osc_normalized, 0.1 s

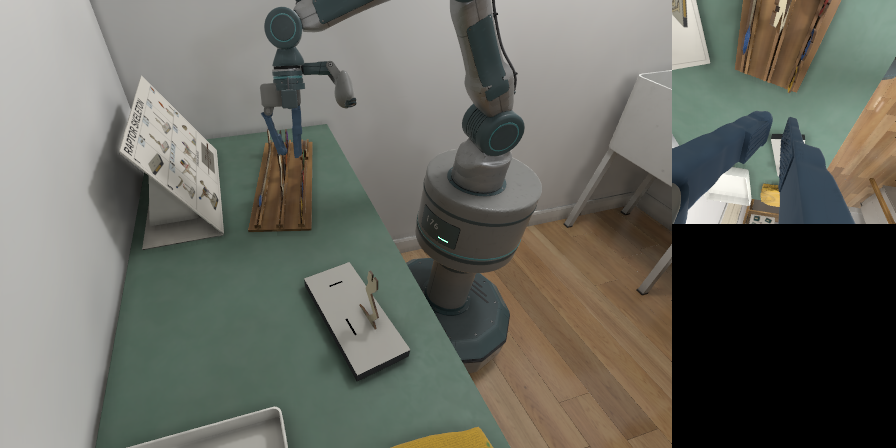R 574 -138 204, 15 29 -95, -88 47 0, 15. Camera 923 532 649, -43 -61 -66, -82 57 0

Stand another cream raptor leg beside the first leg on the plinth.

[-0.021, -0.132, -0.025, 0.008, -0.009, -0.022, 0.67]
